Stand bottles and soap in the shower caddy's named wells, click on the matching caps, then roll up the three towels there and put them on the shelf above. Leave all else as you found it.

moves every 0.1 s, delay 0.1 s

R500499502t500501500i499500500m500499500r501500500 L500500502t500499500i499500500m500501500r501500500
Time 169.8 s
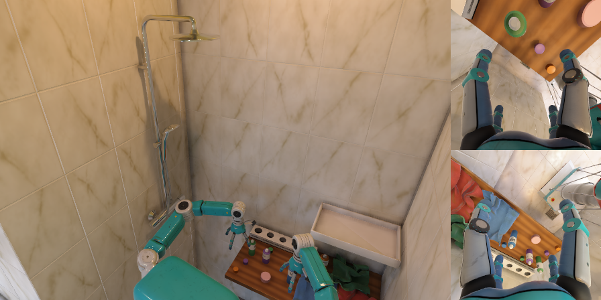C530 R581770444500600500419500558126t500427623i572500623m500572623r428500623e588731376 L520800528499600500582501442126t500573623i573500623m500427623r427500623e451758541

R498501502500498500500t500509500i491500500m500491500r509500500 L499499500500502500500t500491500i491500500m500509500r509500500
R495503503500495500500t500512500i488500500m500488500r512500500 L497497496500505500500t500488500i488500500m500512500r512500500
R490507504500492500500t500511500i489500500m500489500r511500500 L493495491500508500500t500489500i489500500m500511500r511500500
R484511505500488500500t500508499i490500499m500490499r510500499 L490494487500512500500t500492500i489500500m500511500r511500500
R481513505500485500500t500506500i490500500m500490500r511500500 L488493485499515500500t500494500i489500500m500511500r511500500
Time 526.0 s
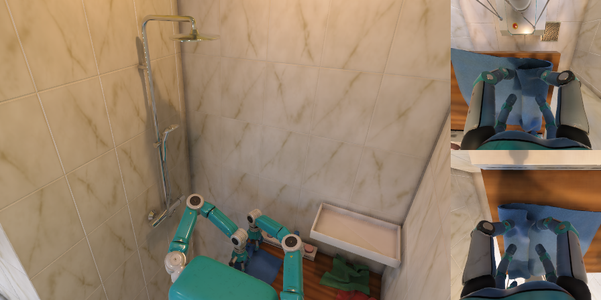C530 R550823538502600499527498404052t500467623i533500623m500533623r467500623e586761478 L524823500502600498404502473052t500533623i533500623m500467623r467500623e466748540

R525499485 L522500483
R525499485500500501500 L522500484
R525500485500500501500 L521500484500500500500
R525500485 L521500483501500501500
R525501485500500501500 L521502483
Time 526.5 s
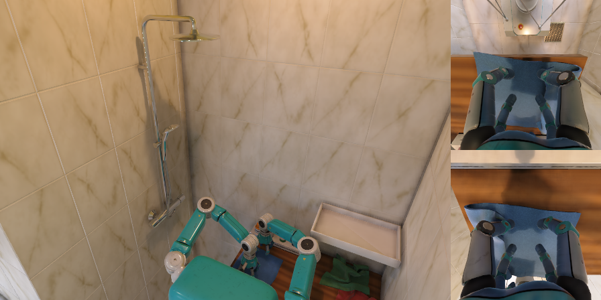C530 R563823530500600500527500404052t500467623i533500623m500533623r467500623e602759471 L536824491501600500404501473052t500533623i533500623m500467623r467500623e481750534

R523507486e522498486 L519508485
R500499499500500500500 L497498502
hold
R500499500
hold
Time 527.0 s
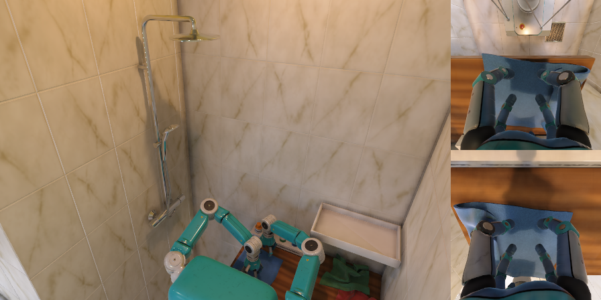C530 R564824529500600500527500404052t500467623i533500623m500533623r467500623e604759470 L538824490501600500404501473052t500533623i533500623m500467623r467500623e483750533

hold
R495498502
R491498504
R488499504
R489499503
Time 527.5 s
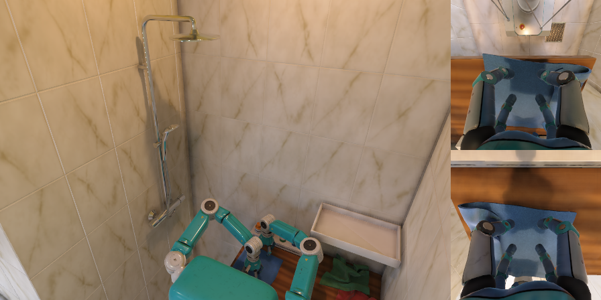C530 R561823530500600500527500404052t500467623i533500623m500533623r467500623e601759472 L538824490501600500404501473052t500533623i533500623m500467623r467500623e483750533

R493499502
R497498501
hold
hold
hold
R500499499501499500500e505510500
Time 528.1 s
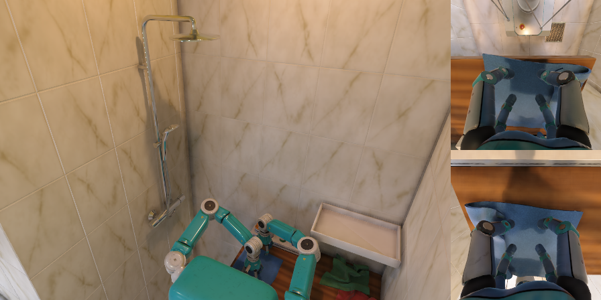C530 R560823531500600500527500404052t500467623i533500623m500533623r467500623e599759472 L538824490501600500404501473052t500533623i533500623m500467623r467500623e483750533

R500498499e507521502
Re505525502 Le500501500
R499499500e503525502
Re502525501
Re500526502
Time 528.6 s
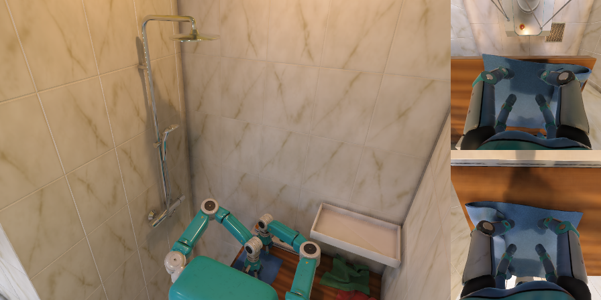C530 R560824531500600500528500404052t500467623i533500623m500533623r467500623e602772473 L538824490501600500404501473052t500533623i533500623m500467623r467500623e483750533

R500498499e500521501
hold
hold
hold
hold
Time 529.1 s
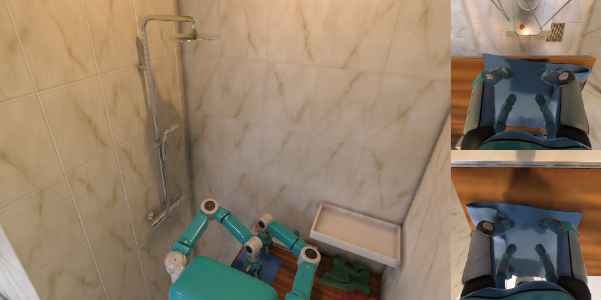C530 R560823531500600500528500404052t500467623i533500623m500533623r467500623e602777473 L538824490501600500404501473052t500533623i533500623m500467623r467500623e483750533

hold
R503499498 L502500498
R507500495 L504501495
R513501493 L508503493
R517502491 L510504491500500501500
R519503490 L511506491
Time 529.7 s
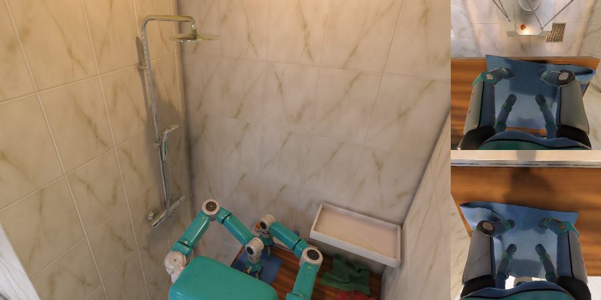C530 R564824529501600500528500404052t500467623i533500623m500533623r467500623e607777471 L540825488500600500404500473052t500533623i533500623m500467623r467500623e487752531

R519505490 L510507491
R516508491 L508510493
R513512492 L506512495
R510515494 L504514497
R506517495 L501514497
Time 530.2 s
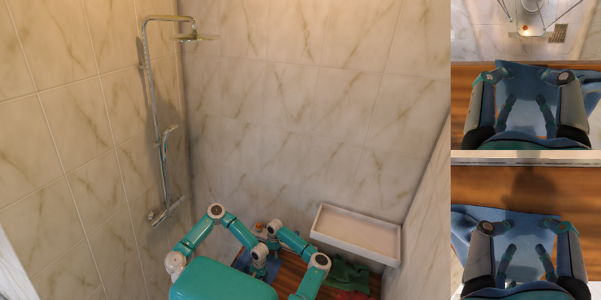C530 R573829524500600500528500404052t500467623i533500623m500533623r467500623e614781466 L545831485499600500404499473052t500533623i533500623m500467623r467500623e493756529

R503514497 L500511499
R500509499 L499507499
R499504499
hold
R500500499
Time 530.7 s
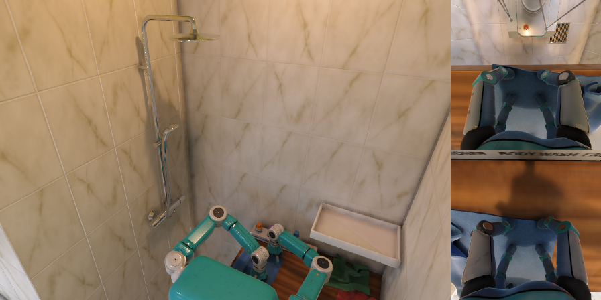C530 R574835524501600500528500404052t500467623i533500623m500533623r467500623e615783465 L545836484500600500404500473052t500533623i533500623m500467623r467500623e493758529

hold
Rt500504500i496500500m500497500r504500500 Lt500496500i496500500m500504500r504500500
Rt500505500m500496500 L500500500t500495500r505500500
Ri495500500m500496500r505500500 Lt500495500i495500500m500505500
Rt500505500i495500500m500496500r505500500 Lt500495500i495500500m500505500r505500500
Rt500505500m500496500r505500500 Lt500495500m500505500r505500500
Rt500505500i496500500m500496500r505500500 Lt500495500i495500500m500505500r505500500
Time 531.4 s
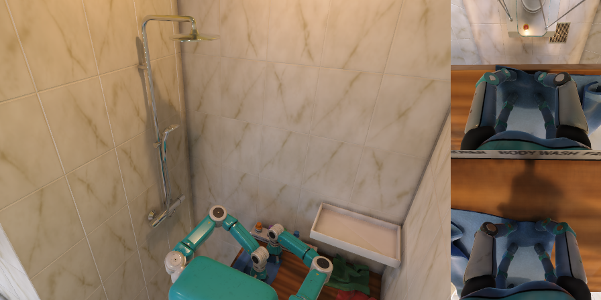C530 R574835523500600500528500404041t500474623i527500623m500529623r472500623e615783465 L545835485500600500404500473041t500526623i527500623m500471623r471500623e493758529

Rt500505500i496500500m500495500r505500500 Lt500495500i495500500m500505500r505500500
Rt500505500i496500500r505500500 Lt500495500m500506500r505500500
Rt500505500i496500500m500495500r506500500 Lt500495500i495500500m500506500r506500500
Rt500505500i496500500m500495500r506500499 Lt500495500i495500500m500506499r506500499
Rt500505500i496500500m500494500r507500499 Lt500495500m500507499r507500499
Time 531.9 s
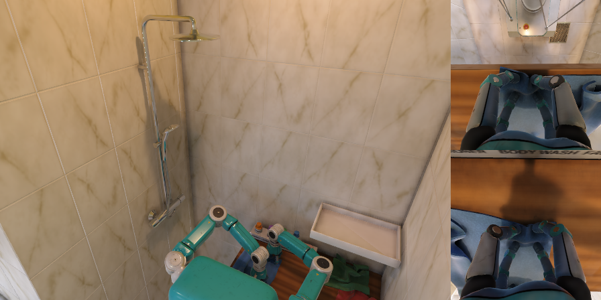C530 R574835523500600500528500404031t500482623i522500623m500526624r476500624e615783465 L545835485500600500404500473029t500518623i521500623m500475624r475500624e493758529

Rt500505500i495500500m500494499r507500499 Lt500495500i495500500m500507499r507500499
Rt500505500i495500500m500493499r507500499 Lt500495500i495500500m500506499
Rt500505500i495500500r507500499 Lt500495500i495500500m500507499r506500500
Rt500505500i495500500m500494500r507500499 Lt500494500i495500500r506500500
Rt500505500i495500500m500494500r507500499 Lt500494499i495500500m500507499r506500499
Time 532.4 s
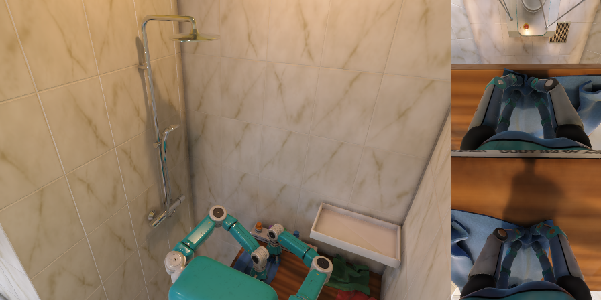C530 R573835523500600500528500404020t500488624i517500623m500522624r481500624e615783465 L545835485500600500404500473019t500512624i515500623m500480624r480500624e493758529

Rt500506500i494500500m500493500r503500499 Lt500494499i494500500m500507499r508500499
Rt500506500i494500500m500492499 Lt500493499i494500500m500505499r508500499
Rt500507499i493500499m500497499 Lt500493499i493500499m500503499r508500499
Rt500509498i492500498 Lt500498498i492500498r502500498
Rt500505497i494500497m500494497r505500498 Lt500493496i491500496m500509496r509500496
Rt500511494i487500494m500486495r513500495 Lt500487493i483500491m500517492r517500492
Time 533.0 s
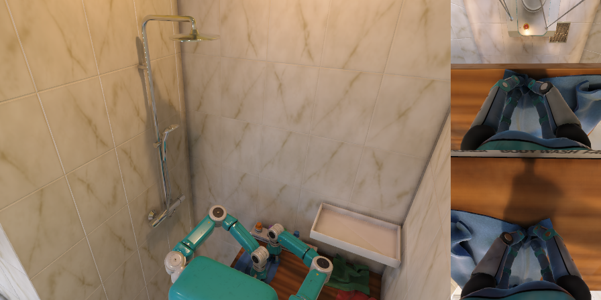C530 R573835523500600500528500404014t500492626i514500625m500520624r481500624e615783465 L545835485500600500404500473015t500509624i512500625m500481624r484500624e493758529

Rt500516490i480500488m500478490r520500490 Lt500482491i477500486m500524488r523500488
Rt500519488i476500485m500476487r523500487 Lt500482490i476500485m500523488r523500487
Rt500518489i477500486m500479488r521500488 Li477500485
hold
R502501501
L498502498
R501501500
hold
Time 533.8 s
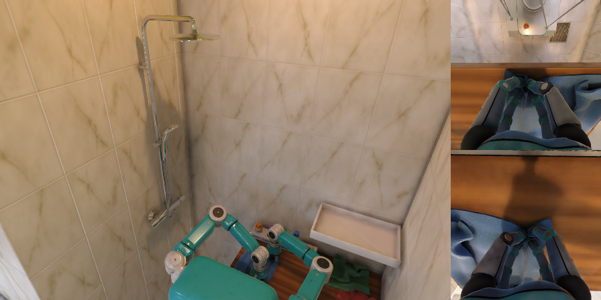C530 R573835523500600500528500404007t500494624i512500624m500514623r486500623e615783465 L546835485500600501404500472008t500508624i511500624m500487623r487500624e493758529

Rm500481489 L499502498m500519489
hold
R501501500
L499502499
hold
R501501500
R501501499
L499502499
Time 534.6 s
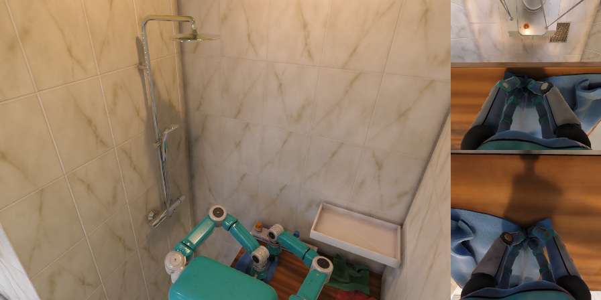C530 R573835523500600500528500404006t500494624i512500624m500514623r486500623e615783465 L546835485500600500404500473007t500508624i511500624m500487622r487500624e493758529

hold
L499502500
R501501499
hold
L499502500
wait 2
R500498500 L499499500e500496499
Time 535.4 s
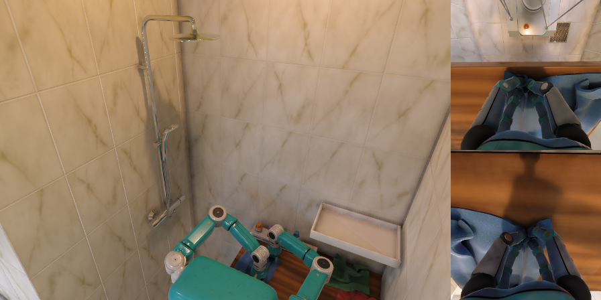C530 R573835522500600500528500404006t500494624i512500624m500513623r486500623e615783464 L546835486500600500404500473007t500508624i511500624m500487622r487500624e493758529

R499494500 L499495500
R498488501 L499490500
R496483502500500499500 L498484500499500499500
R494481503498500496500 L496482501498500495500
R493482503496500492500 L495483502496500492500
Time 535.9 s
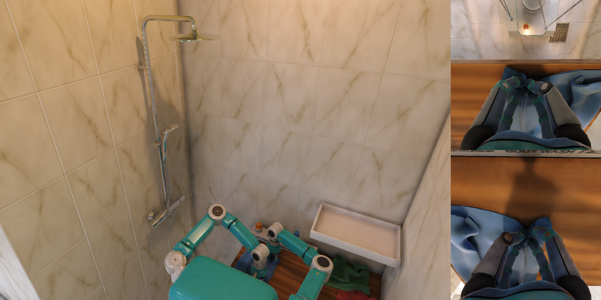C530 R572830523501600499528499404006t500494624i512500624m500513623r486500623e613779466 L545831486501600499404501473006t500508624i511500624m500488622r487500624e490754530

R492484504495500490500 L495483502495500491500
R492485504495500490500 L495484502495500491500
R494487503496500492500e480483511 L496487501496500492500
R496490502497500494500e486483506 L497490501497500494500
L498495500
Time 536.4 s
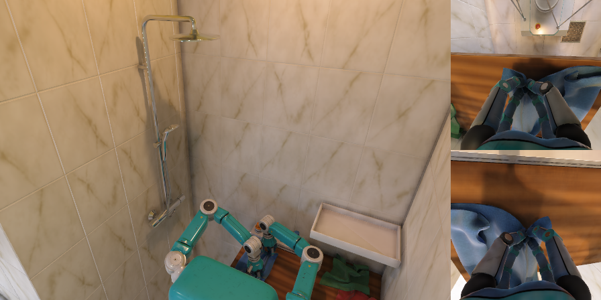C530 R569823525517598491527486405006t500494624i512500624m500513622r486500623e602771473 L544823487517598491405514472006t500508624i511500624m500488622r487500624e480753536

L499498499
R500499499
hold
L499498499499500500500
R498493500499500498500e494490502 L498493499498500498500
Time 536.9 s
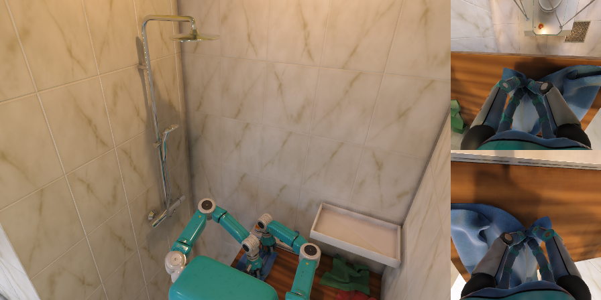C530 R568822525518598490526485405006t500494624i512500624m500513622r486500623e602770473 L543823488518598490405514472006t500508624i511500624m500488622r487500624e479753537

R495487501498500496500e487480505 L496486500498500496500
R491477502496500493500e477472505 L493477501497500493500
R491471502495500491500e469467506 L492470502495500491500
R493467502497500493500e473466502 L494466502496500493500
R496466500499500496500e481470499 L496466500
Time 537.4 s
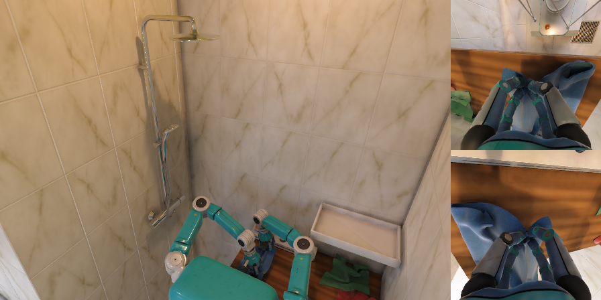C530 R565811526528595484524477406006t500494624i512500624m500513622r486500622e590755475 L541812489528595484407523470006t500508624i511500624m500488622r487500623e468749540

R499466499e488474495 L499466498
R500465500e489474494 L500465499
R499466500e489476493 L499466499
R500466499500500499500e487477494 L499466499
R501466499e488481494 L500465499
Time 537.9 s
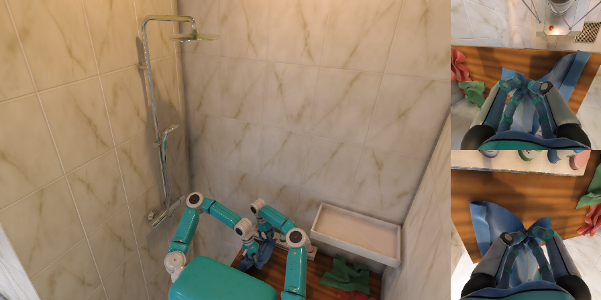C530 R565794526530594484524476406006t500494624i512500624m500513622r486500622e584742472 L541794489529594484407524470006t500508624i511500624m500488622r487500623e465741537

R500465499e487482495 L500465499
R500466499e486483494 L501466498
R503466498e487481492 L503467497
R510470496e495482490 L509470494
R517473493500500501500e505485489 L516474492
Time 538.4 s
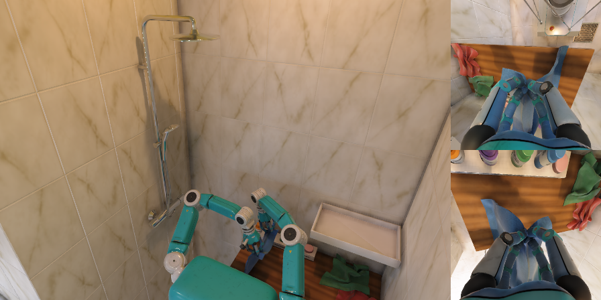C530 R566776526530594484524476406006t500494624i512500624m500513622r486500622e578732468 L542776488529594484407524470006t500508624i511500624m500488622r487500623e466734533

R517481492 L517482491501500501500
R513488494 L513488493
R505493497501500500500
R501497499
L500499499
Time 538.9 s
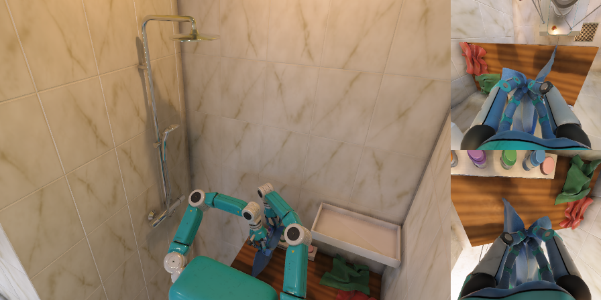C530 R572769523529595485524477406006t500494624i512500624m500513622r486500622e582728464 L548770485528595485407523471006t500508624i511500624m500488622r487500623e471731529

hold
hold
hold
hold
hold
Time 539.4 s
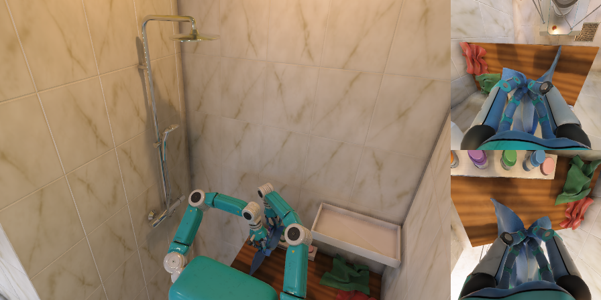C530 R572769523529595485524477406006t500494624i512500624m500513622r486500622e582729464 L548770485528595485407523470006t500508624i511500624m500488622r487500623e471731529

hold
hold
hold
hold
hold
